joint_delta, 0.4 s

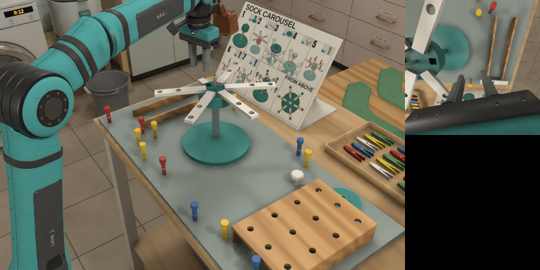R joints -41 9 81 0 91 8, 576 448 218, -1 -2 -100, -55 83 -1, 37. Camera 297 -625 807, 20 77 -61, 96 -27 -3

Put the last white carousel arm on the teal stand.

R463584440503471167500
